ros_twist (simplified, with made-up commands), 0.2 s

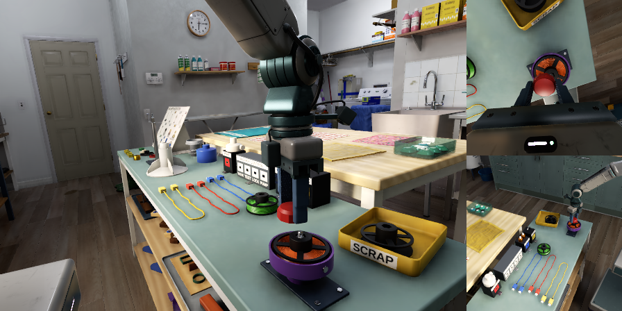R 521 57 119, 1 0 -100, -17 -99 0, 45. Base. Camera 291 -290 300, 35 91 -21, 93 -37 -6

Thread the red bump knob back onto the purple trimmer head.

twist: {linear: {x: 0.003, y: -0.059, z: -0.046}, angular: {x: 0.00, y: 0.00, z: 0.00}}
gripper: {position: 0.036}
cmd_vel: {linear: {x: 0.000, y: 0.000}, angular: {z: 0.00}}
